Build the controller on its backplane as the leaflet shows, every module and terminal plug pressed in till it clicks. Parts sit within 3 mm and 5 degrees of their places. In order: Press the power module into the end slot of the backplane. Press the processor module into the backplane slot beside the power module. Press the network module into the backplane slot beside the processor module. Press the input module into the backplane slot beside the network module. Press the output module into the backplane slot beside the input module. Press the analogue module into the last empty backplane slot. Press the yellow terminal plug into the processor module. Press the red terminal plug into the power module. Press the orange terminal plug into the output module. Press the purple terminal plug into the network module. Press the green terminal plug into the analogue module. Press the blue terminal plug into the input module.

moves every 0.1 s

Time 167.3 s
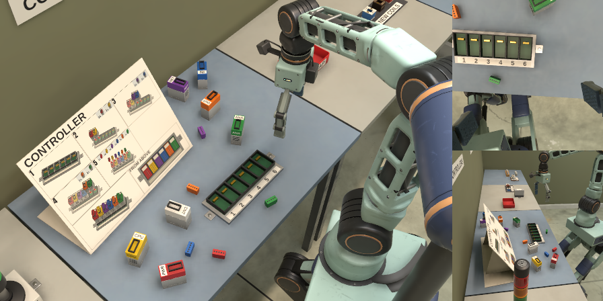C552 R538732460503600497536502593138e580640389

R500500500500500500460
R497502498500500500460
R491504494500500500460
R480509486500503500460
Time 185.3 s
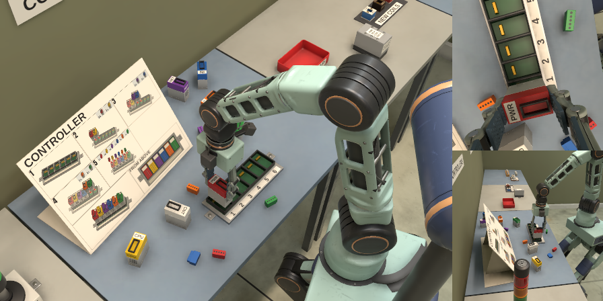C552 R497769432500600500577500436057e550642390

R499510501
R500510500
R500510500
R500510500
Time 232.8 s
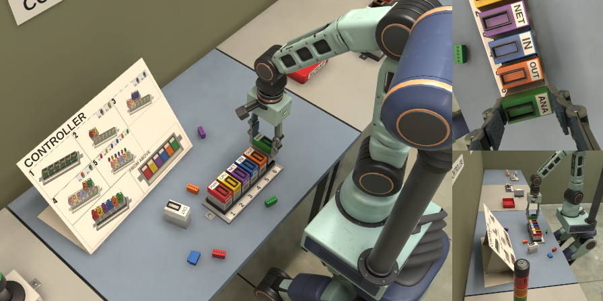C552 R526768467499600500423500564057e578640427

R498509499
R499509500
R501509500
R500510500
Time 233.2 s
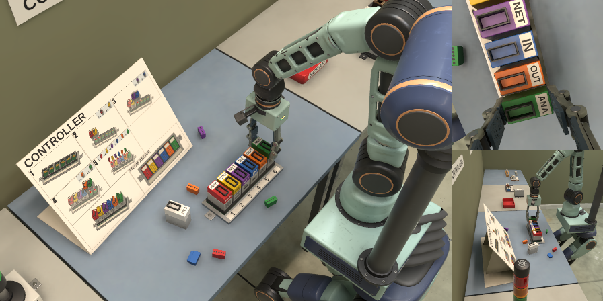C552 R526773467500600499423501564057e574640428

R500510500501500500500
R500512500
R500514501
R500516501
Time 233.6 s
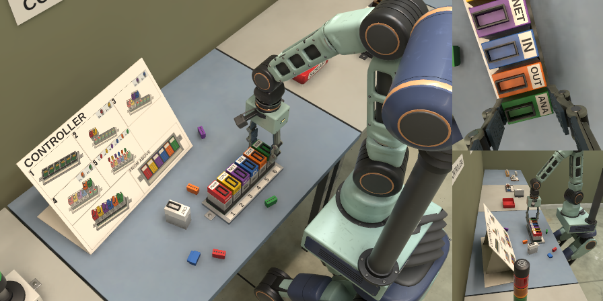C552 R526775467500600500423500564057e572641429

R500513501
R500512501
R500506500
R500500500
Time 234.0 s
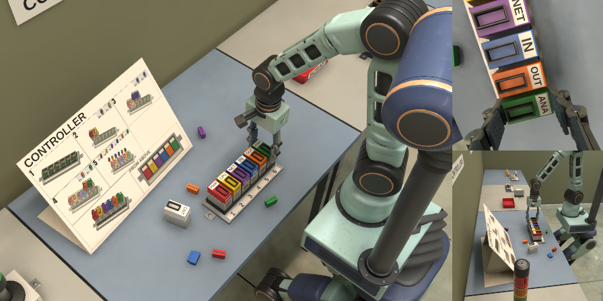C552 R526775467500600500423500564057e572641429

R500499500
hold
R500498501
hold
R500499501500500500513
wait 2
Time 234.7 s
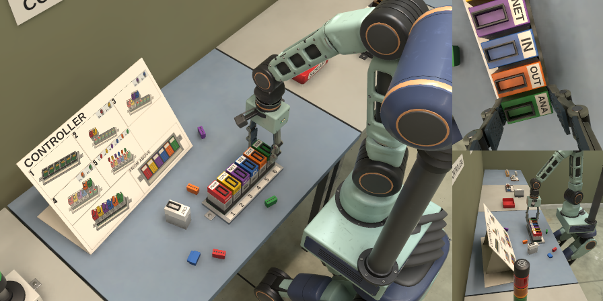C552 R526775467500600500423500564064e572641429

hold
R500498499
R500488499
R500477500
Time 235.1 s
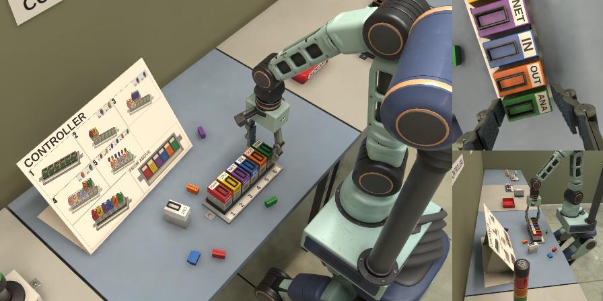C552 R526773467500600500423500564070e574640428

R498473501
R496475502500500500478
R488479507499500500500
R480484514499499501500
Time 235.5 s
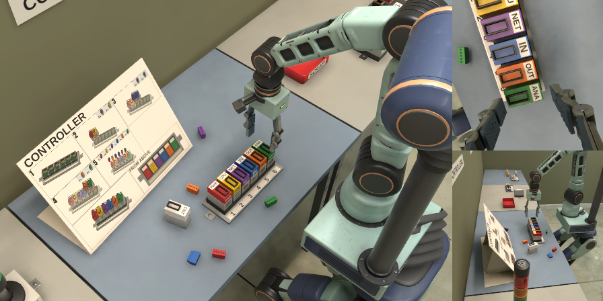C552 R523762468499600500423500564062e580640426

R469491522498498501500
R461496528498497502500
R458501530497497502500e454511517
R457504530497497503500
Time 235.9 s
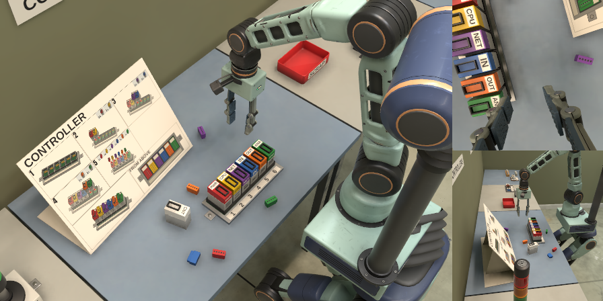C552 R508759479498600496421501561048e565643432

R457508529497497503500
R458510531497497503500
R458514530497496504500
R458517529497496504500
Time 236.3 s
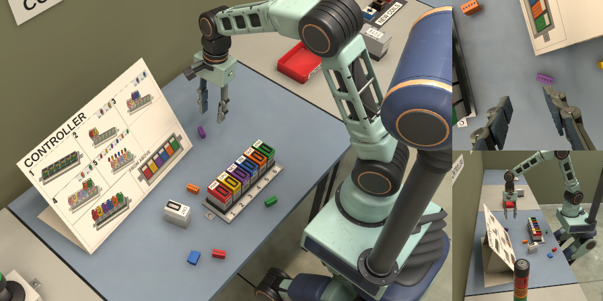C552 R489763491494599490418501557048e546652443

R459518528497497503500
R459518528497497503500
R459517528498497503500
R460516528498498503500e473539526
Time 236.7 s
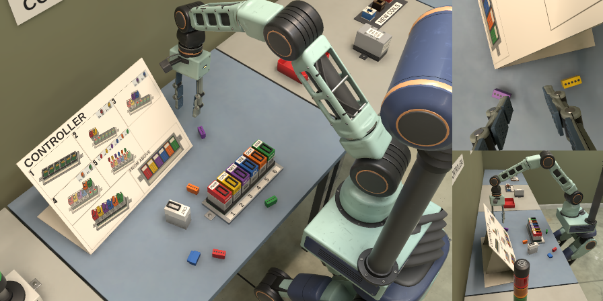C552 R471771503492598484415501552048e532667457

R466513524499499503500
R474509518499499502500
R483504512
R489504508
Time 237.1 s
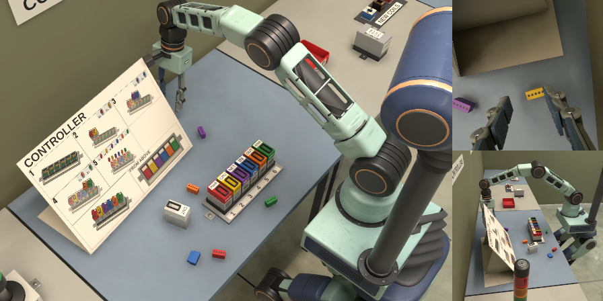C552 R459775511491598482414501551048e524680465

R494502503
hold
hold
hold
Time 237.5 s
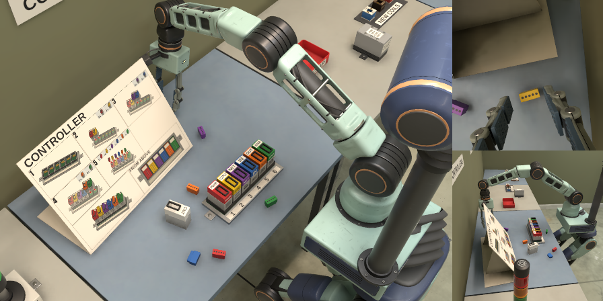C552 R457776512490598482414501551048e524682465

R499507500500498501500
R499515500500497501500
R499519501500498500500
R499517500501499500460
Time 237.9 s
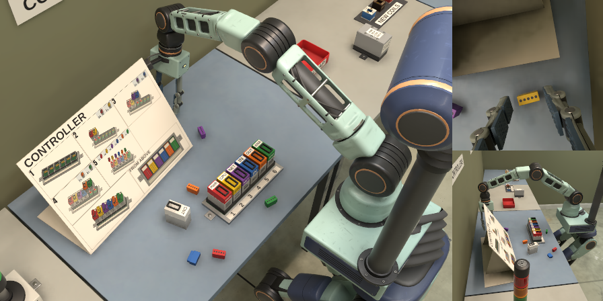C552 R457781512490598482413500549048e523684467

R500512500501499500460
R500507500500500500460
R500503501500500500462
hold
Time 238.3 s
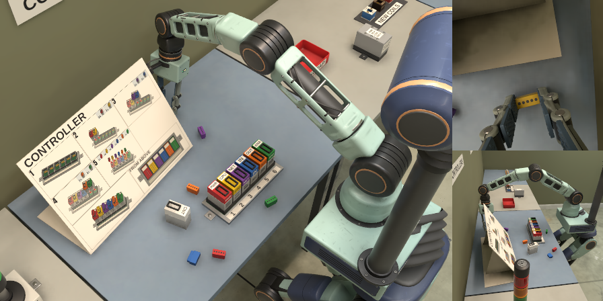C552 R457784512490598482412500548031e522685467

hold
hold
hold
R501492499
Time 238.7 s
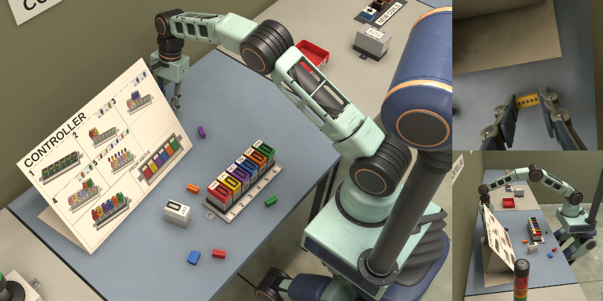C552 R457784512490598482412500548031e522685467

R503482498
R509472493500501500500
R517468487500502500500
R526470479500502500500
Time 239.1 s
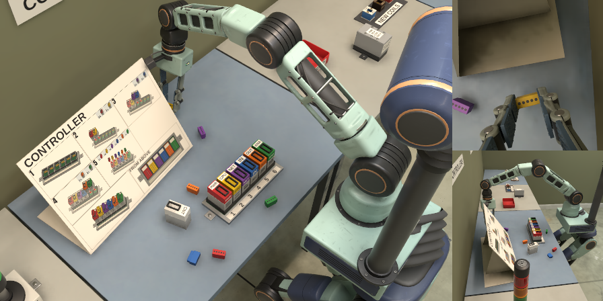C552 R461774509489598483413499549031e527676463

R532474472499502500500e523460473
R535479469499503499500
R536483467499503499500
R536486465499503499500
